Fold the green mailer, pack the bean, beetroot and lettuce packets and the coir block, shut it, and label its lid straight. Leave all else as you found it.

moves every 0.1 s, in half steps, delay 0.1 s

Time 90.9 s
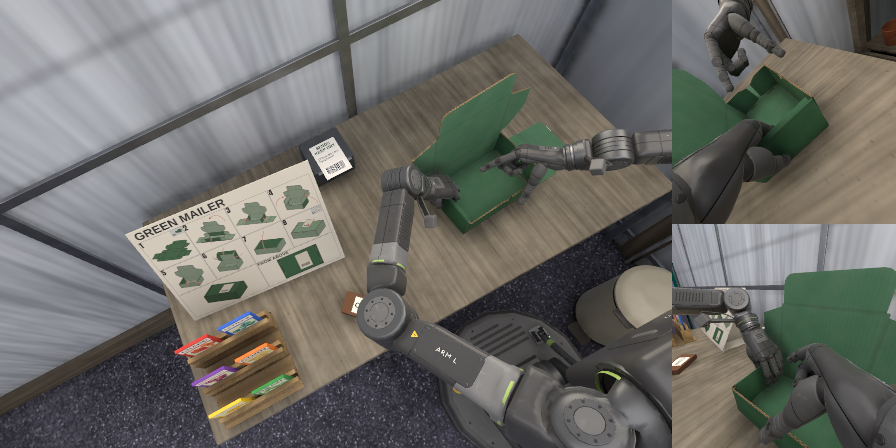C566 R576720364443575466427473563072t515488623i515606623m507544574r490541566l479539560e699683358 L541743364500600500408500461008t516446622i521421625m504424625r487426621l472416610e504687282

R488500475532494481500
R487500473532494481500
R488502470534492481500
R489502472533492479500
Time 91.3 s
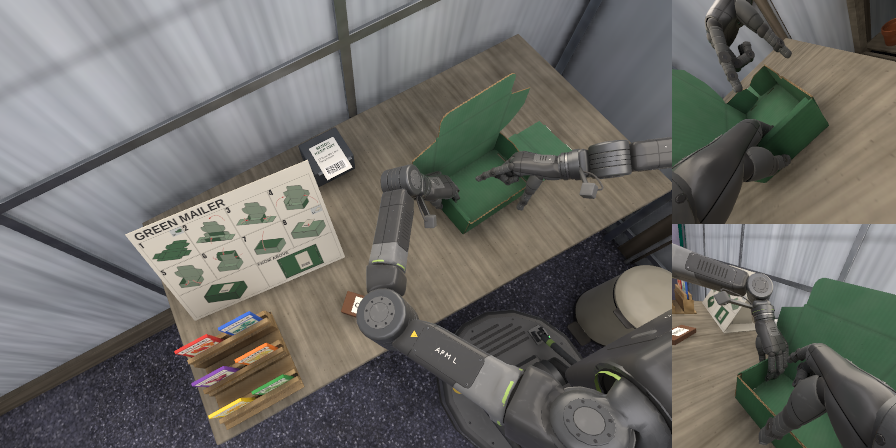C566 R574721360455588483420469552072t515488623i515606623m507544574r490541566l479539560e694685359 L541743364500600500408500461008t516446622i521421625m504424625r487426621l472416610e504687282

R487502473531492480500
R486502471532492481500
R488502470532492481500
R489502472534492481500
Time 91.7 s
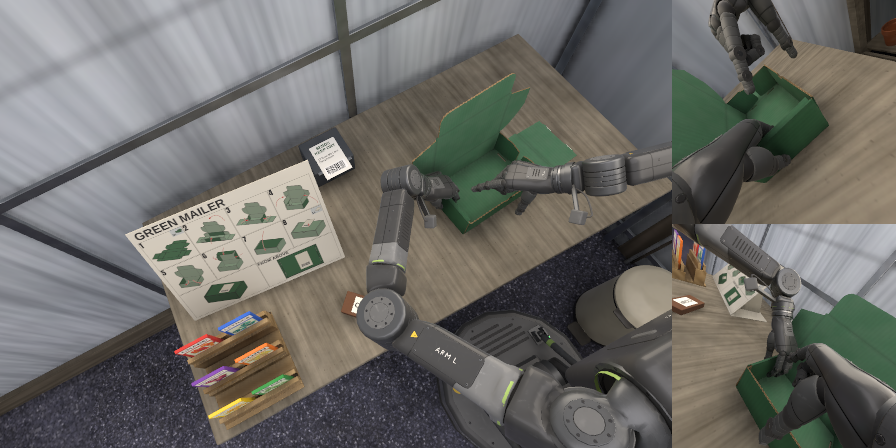C566 R572722355469595503413470540072t515488623i515606623m507544574r490541566l479539560e686685361 L541743364500600500408500461008t516446622i521421625m504424625r487426621l472416610e504687282

R489504472533492479500e444490514
R486504471531492480500
R481504473530492482500
R471510476527494485500
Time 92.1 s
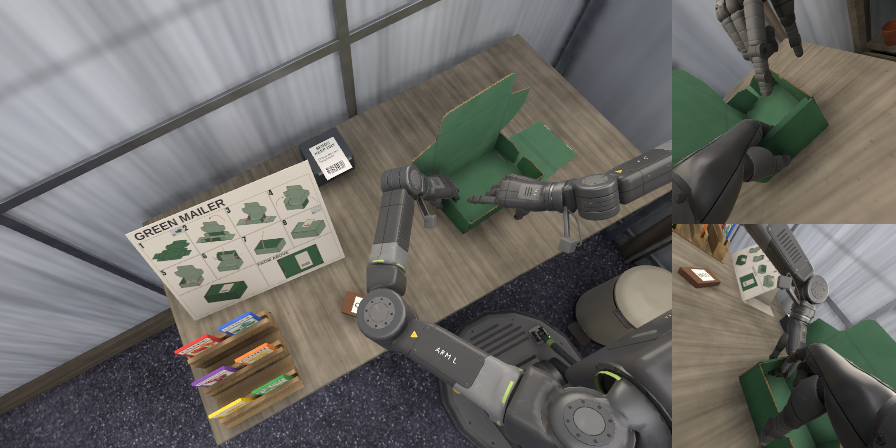C566 R570723351482595524407475528072t515488623i515606623m507544574r490541566l479539560e674684364 L541743364500600500408500461008t516446622i521421625m504424625r487426621l472416610e504687282

R453520479518496490500
R441528487510498493500 Lt499484493i500513498m500512497
R446536501
R459534509e468512491
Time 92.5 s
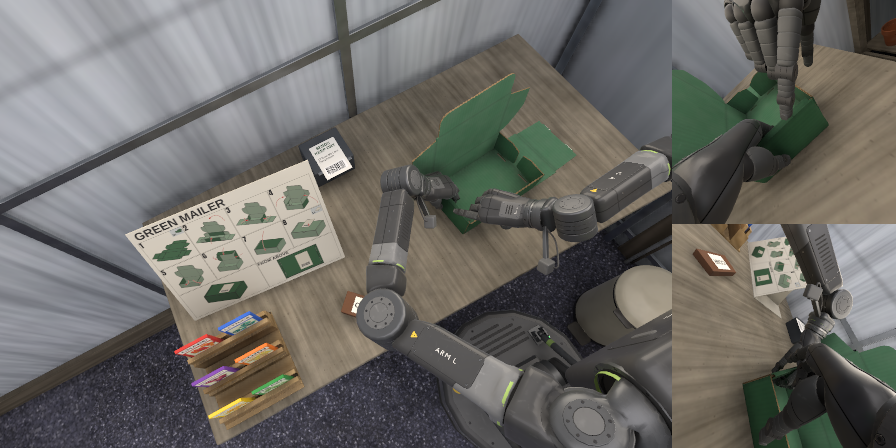C566 R561727347489592537405480522072t515488623i515606623m507544574r490541566l479539560e659687363 L541743364500600500408500461008t516446622i521422625m504424625r487427621l472416610e504687282

R482520508e489504497 Lt500482491m501511496
hold
hold
hold
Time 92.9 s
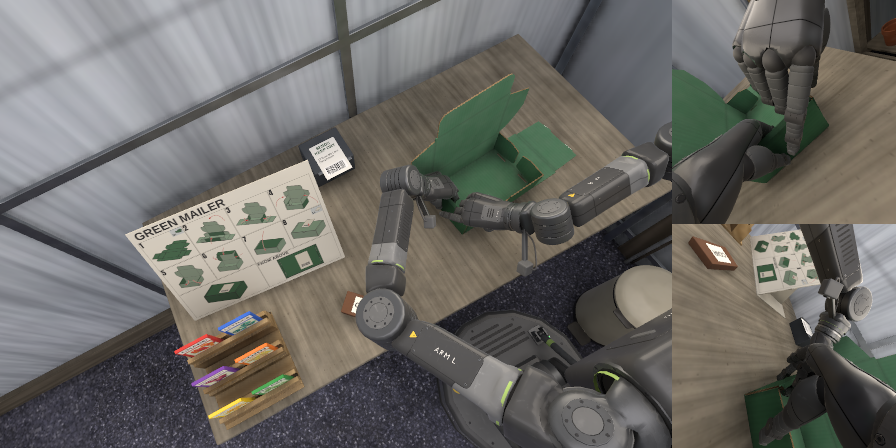C566 R555732349489592537404480522072t515488623i515606623m507544574r490541566l479539560e655688362 L541743364500600500408500461008t516446623i521422625m504425625r487427621l472416610e504687282

hold
hold
hold
R504498501
hold
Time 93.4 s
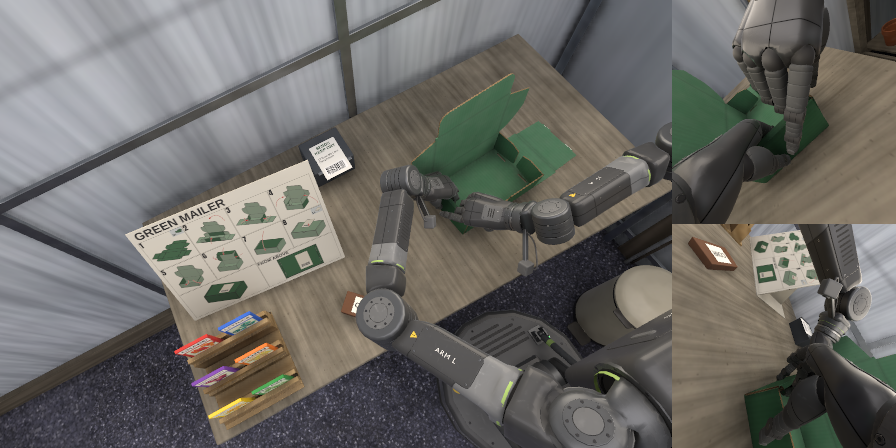C566 R555732349489592537405480522072t515488623i515606623m507544574r490541566l479539560e655688362 L541743364500600500408500461007t516446622i521422625m504425625r487427621l472416610e504687282

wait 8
Lt499483492i500513498m500512496r501503500
hold
hold
hold
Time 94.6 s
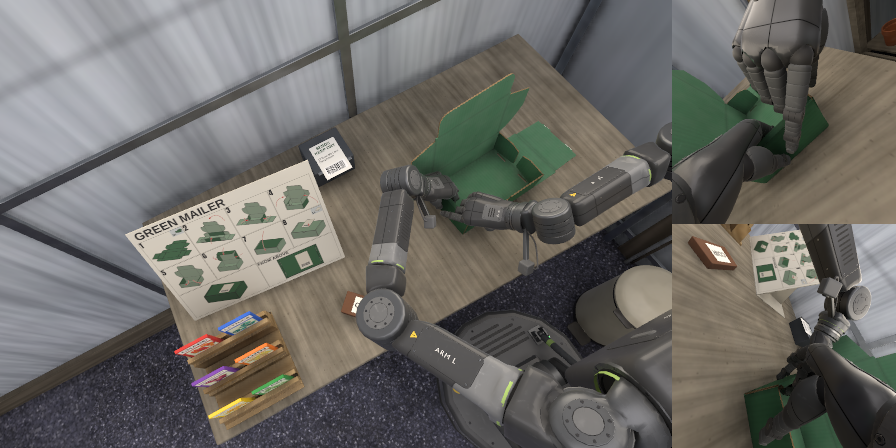C566 R556732349489592537405480522072t515488623i515606623m507544574r490541566l479539560e655688362 L541743364500600500408500461007t515446623i521423625m504425625r488428621l472416610e504687282

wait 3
R506512504501490502500
R509526510501482502500
R512532511500486500500
R509530503
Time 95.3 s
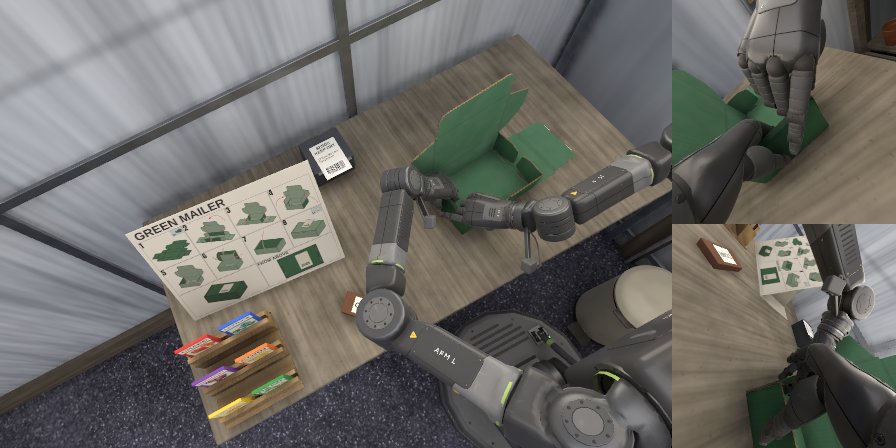C566 R556734350486592537403479516072t515488623i515606623m507544574r490541566l479539560e658688362 L541743364500600500408500461007t515446623i521423625m504425625r488428621l472416610e504687282

R506526500 L501500497
R508532499 L502500499
R510538499m499499502 L502502499
R510544499m499499502 L502504499
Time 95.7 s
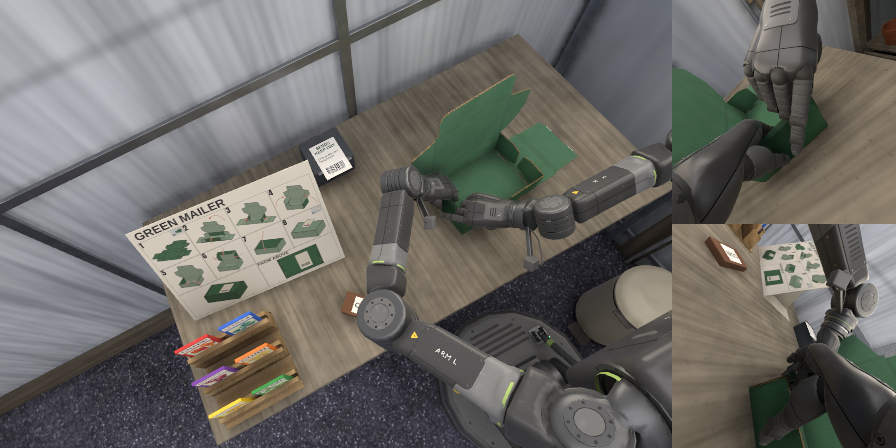C566 R556737351483591537403477513072t515488623i515606623m507545572r490541566l479539560e660690362 L541744363500600500408500461004t515445622i521425625m504427625r488429621l472416610e504688282

R510546499 L502506499
R510548499 L502508499
R512548498
Rm499498504 Lt502484492m501510496r500502499
